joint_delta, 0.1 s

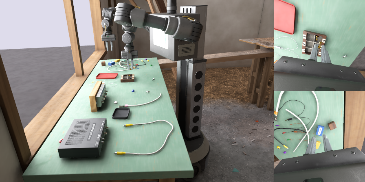R joints 142 69 -135 126 -84 16 -107, 374 -461 942, 0 0 -100, 93 -36 0, 24. L joints 108 -12 -101 115 -69 10 104, 335 -57 876, 0 0 -100, -93 38 0, 13. Torso joints 645. Base. Camera 775 1265 1294, -31 -87 -39, -93 36 -5

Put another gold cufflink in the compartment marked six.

R499500500500500499500500 L495495482497513489499487 B500500500
